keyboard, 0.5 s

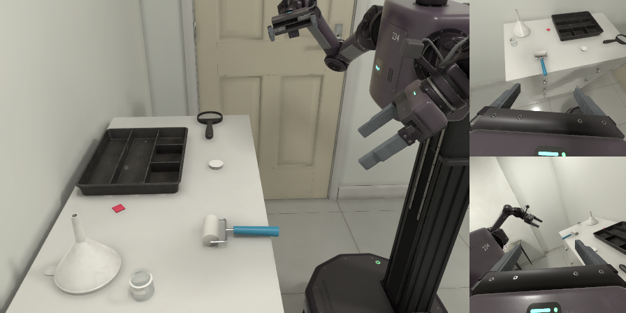R 164 242 1130, -6 7 -100, -96 29 7, 110. L 223 311 581, -66 73 16, 26 2 97, 110. Camera 530, 0 50 87, 100 0 0

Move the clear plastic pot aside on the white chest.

R> d1 f19 L> f19
